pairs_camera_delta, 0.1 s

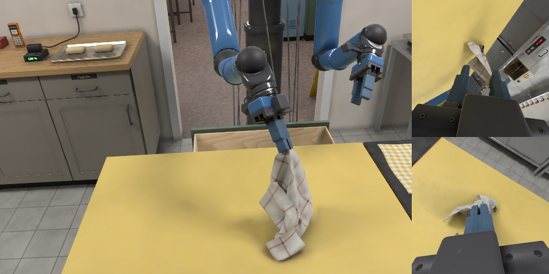R 186 22 874, 33 93 -16, -77 17 -62, 2. L 456 -116 1087, -31 90 -32, 21 -26 -94, 34. Base. Camera 1547, -7 -84 -54

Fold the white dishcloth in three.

R: position x=-4 y=-36 z=-4 rotation rx=-5.0 ry=-5.8 rz=+0.4 grip=+2 | L: position x=+0 y=+0 z=+0 | base forward=+0 left=+0 turn_left=+0.0
